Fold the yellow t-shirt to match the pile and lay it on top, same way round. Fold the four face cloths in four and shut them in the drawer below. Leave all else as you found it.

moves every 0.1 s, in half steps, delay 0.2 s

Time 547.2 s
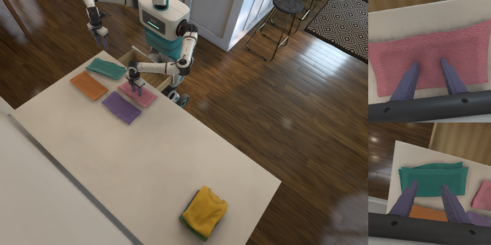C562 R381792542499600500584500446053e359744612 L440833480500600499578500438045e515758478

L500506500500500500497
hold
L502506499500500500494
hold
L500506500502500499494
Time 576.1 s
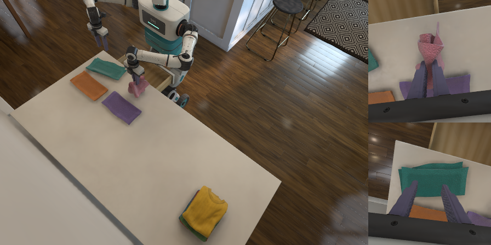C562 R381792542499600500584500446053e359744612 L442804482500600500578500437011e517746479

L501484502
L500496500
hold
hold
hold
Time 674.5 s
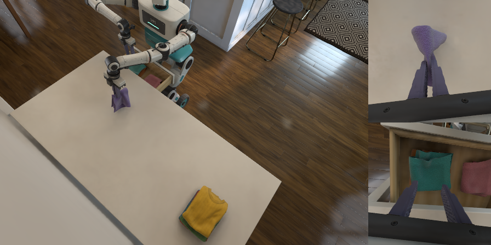C562 R423824559504600496576494436052e360746607 L416798449494599492578500437009e483744493

hold
hold
hold
hold
hold
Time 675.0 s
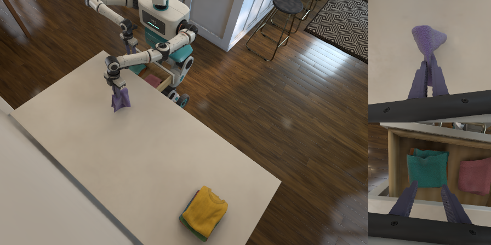C562 R424822557502600498576497436052e362744602 L416798449494599492578500437009e483744493

hold
hold
hold
R526506485500496500500
R549512469500492500500e533494434
R559516462501490502500e539494425
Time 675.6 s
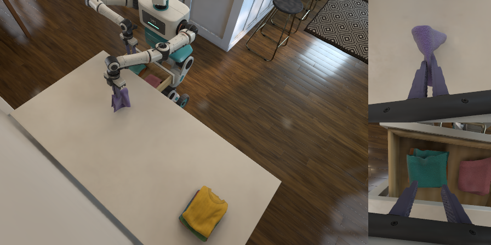C562 R426823556503600498577497437052e363744599 L415798449494599492578500437009e483744493

R557514463499490503500e543504428
R558514465498490501500e544508434
R558514465500492500500
R557516463500492500500
R557514463500490500500
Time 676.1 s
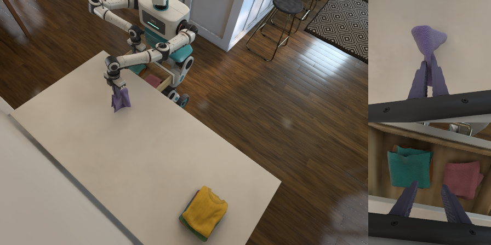C562 R442827546501600499583499444052e376745580 L416798449494599492578500437009e483744493

R557516466500490500500
R555518467500492500500
R551520468500492500500
R546526471500492500500
R539532479498494501500
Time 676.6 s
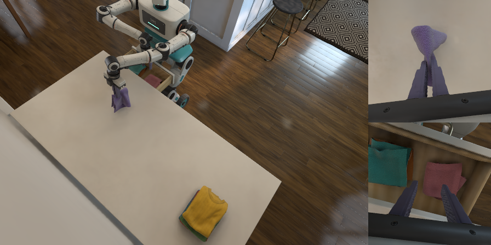C562 R456831537500600500587500450052e390749566 L416798449494599492578500437009e483744493

R532538483
R525544488
R519548489499500498500
R515548494
R513546494
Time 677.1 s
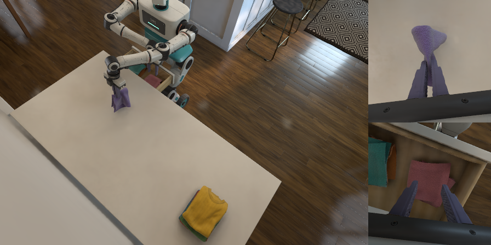C562 R466842532499600500588501453052e399756560 L416798449494599492578500437009e483744493

R509544496
R506544498
R503540498
R502536499
R502522499
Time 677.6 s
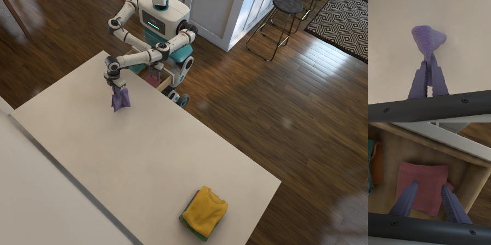C562 R468855531500600500588500453052e403763558 L416798449494599492578500437009e483744493

hold
R500500500
hold
hold
R498504501
R498506501
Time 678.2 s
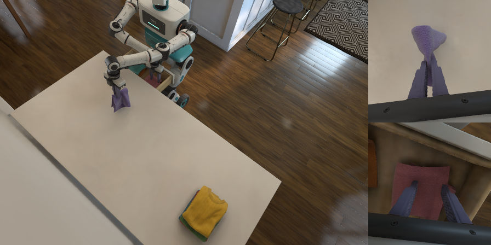C562 R469858531500600500588500453052e404765558 L416798449494599492578500437009e483744493

R500508500
R500510500
R500510500
R498508501500502500500
hold
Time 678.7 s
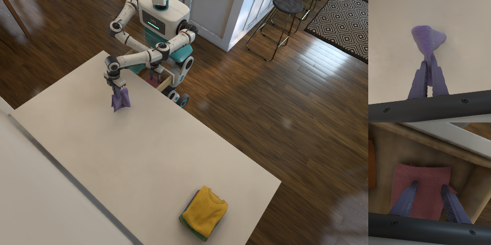C562 R468861531500600500588500453052e404766558 L416798449494599492578500437009e483744493

R500502500
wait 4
R500502500
hold
hold
R500502500
hold
hold
R500502500
hold
hold
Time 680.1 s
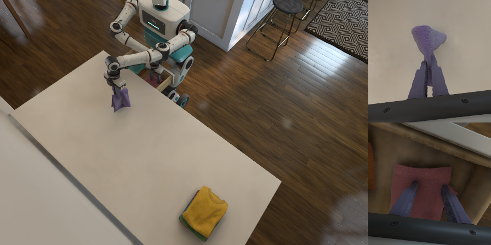C562 R468862531500600500588500452052e404766558 L416798449494599492578500437009e483744493

hold
R500502500500500500495
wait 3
R500502500
hold
R500502500500500500494
hold
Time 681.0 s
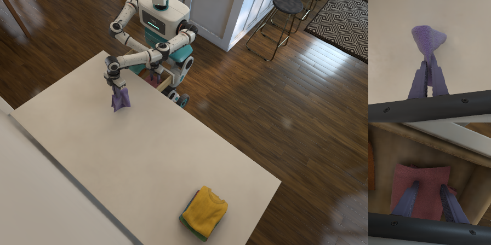C562 R468862531500600500588500452042e404766558 L416798449494599492578500437009e483744493

hold
R500502500
R500502500500500500495
hold
R500502500500500500497
hold
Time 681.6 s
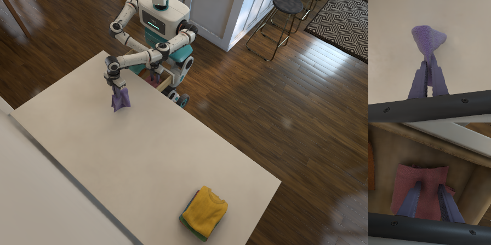C562 R468862531500600500588500452035e404767558 L416798449494599492578500437009e483744493

R500502500500500500496
hold
hold
hold
R500502500500500500494
hold
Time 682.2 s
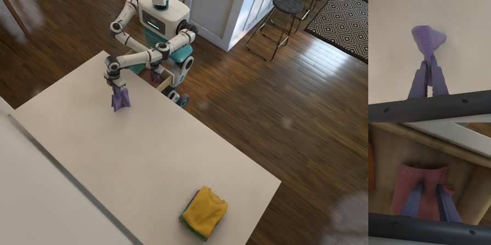C562 R468862531500600500588500452031e404767558 L416798449494599492578500437009e483744493

hold
hold
R500502500500500500494
hold
hold
hold
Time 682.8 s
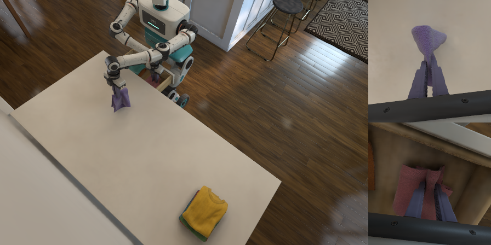C562 R468862531500600500588500452021e404767558 L416798449494599492578500437009e483744493

R500502500500500500493
hold
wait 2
R500500500500500500491
hold
R500502500
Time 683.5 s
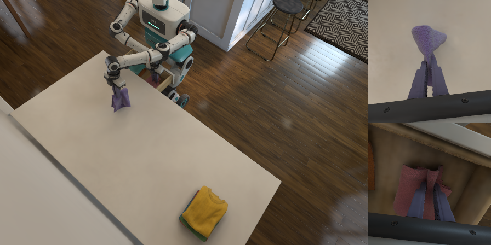C562 R468862531500600500588500452014e404766558 L416798449494599492578500437009e483744493

hold
R500502500500500500493
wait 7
R498488501
R496478501501498497500
R496474501
R496472501
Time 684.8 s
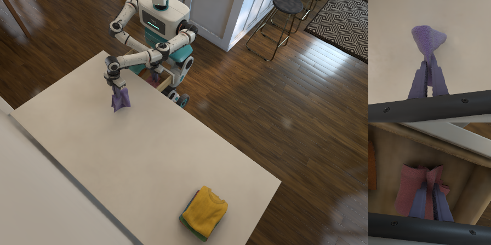C562 R468859531501600500588499453013e403765559 L416798449494599492578500437009e483744493

R496468501
R494468502
R492466503
R491464504500502500500
R488462503500504500500
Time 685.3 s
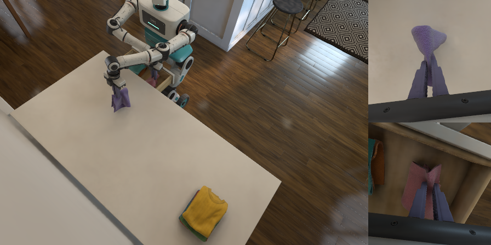C562 R466851532501600500588499453013e400760560 L416798449494599492578500437009e483744493

R488460503
R487460506503502501500
R487460506501504502500
R488460503500504500500
R488458503
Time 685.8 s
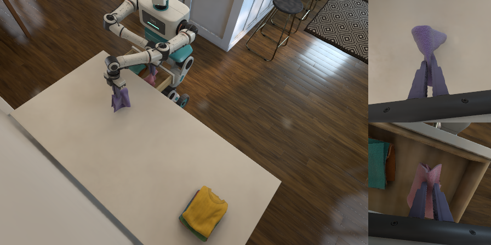C562 R463838533500600500587499450013e396754562 L416798449494599492578500437009e483744493

R489460505500502500500
R489460505500504500500
R491458504500504500500
R489460502501504502500
R491460501
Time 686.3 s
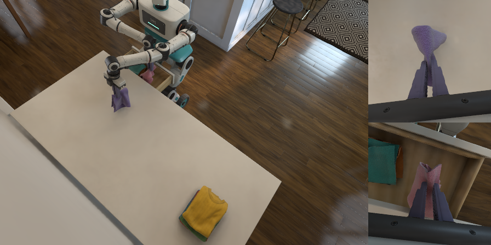C562 R459827534501600499585499448013e392747565 L416798449494599492578500437009e483744493

R494460502502504499500
R494458502
R496458501500504500500
R497460499
R499460498500504500500
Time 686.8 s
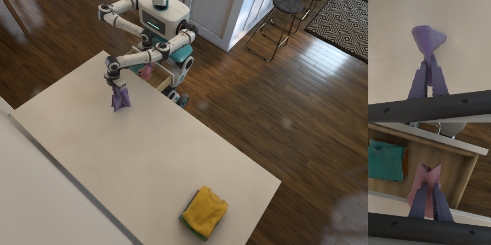C562 R458817535501600500584499445013e390742568 L416798449494599492578500437009e483744493

R497460499
R497460499500504500500
R497460499
R497458499500504500500
R497458499
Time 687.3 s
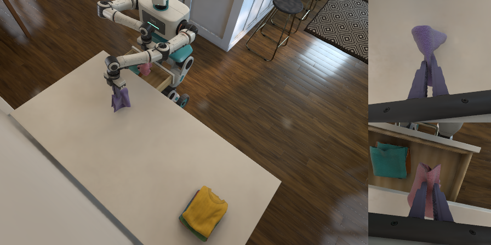C562 R457805534501600500582499443013e390737569 L416798449494599492578500437009e483744493

R497462499501504502500
R497478499
hold
R500500500
hold
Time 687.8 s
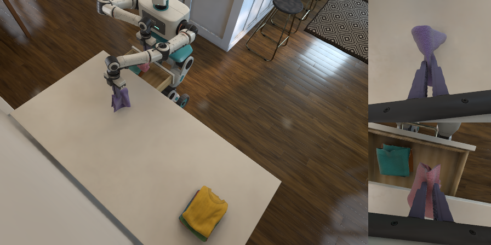C562 R457798534500600500581500441013e391733570 L416798449494599492578500437009e483744493

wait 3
R468494510e472494524 L506498505
R436490519499502498500e448496545 L511494512500502500500
R424488523499504498500 L512492514
R425488525 L512494514
R428488522501502502500 L515496514
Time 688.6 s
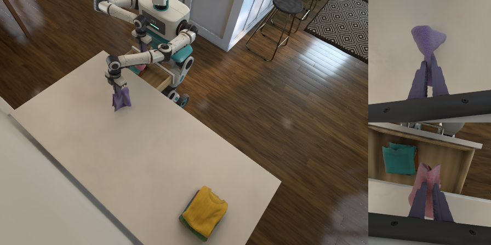C562 R445796538501600499580498440013e381733578 L417798451494599491577499437009e488744490

R427488521501504502500 L516496516
R429490517 L518494519
R431492513501502502500 L520494523503500501500
R433494504 L525496529
R434496499 L529498536502502499500
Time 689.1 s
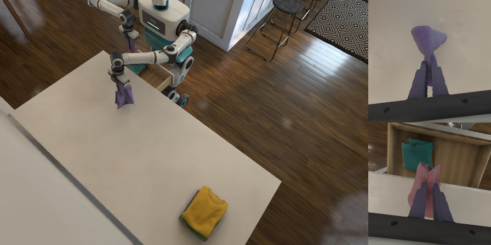C562 R426793543501600500579499439013e369736593 L422796455493599491578500437009e496743486

R436498495e480504535 L531498542502502499500
R437498489 L533498545
R439498486 L535498549
R442502486 L535498549
R439500486 L535496549503502498500
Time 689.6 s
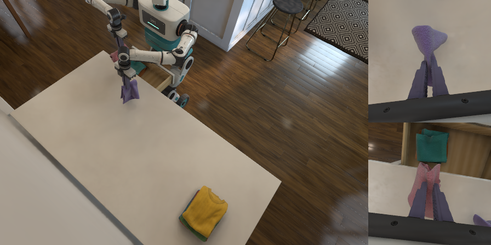C562 R406793541501600500579499439013e364738601 L432796468493599492577500436009e509743481

R439500486 L535496549
R441500484 L535498549
R441500484 L535498549
R442500486 L535500549
R443500488 L534500550503502498500
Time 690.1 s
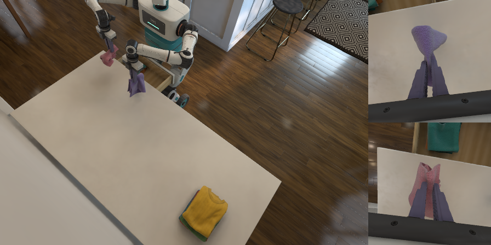C562 R392793537501600500579499439013e362741605 L440795480494600492577500436009e518742480

R449500489 L531502549
R457500490 L529502550
R468500493 L528504551e516492502
R479500495 L525504551503500498500
R488500496 L526506552
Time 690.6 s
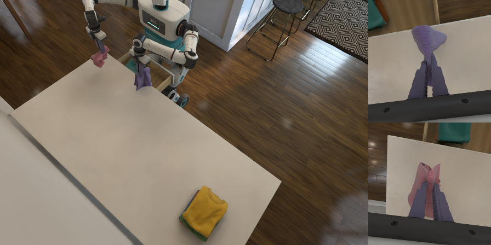C562 R379793534501600500579499439013e362742605 L449796494494600493576500435009e525742479

L527506550
L527504550502500499500
R500500500 L526504552503500498500
L525506551
L525508548
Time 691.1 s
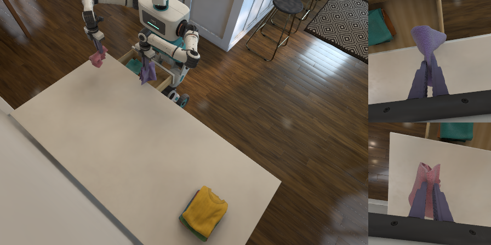C562 R377793534500600500579500439013e362742605 L456797508496600495577500436009e526741479

L523512545
L518516541503500498500e496496501
L515522533
L512528525
L508536519
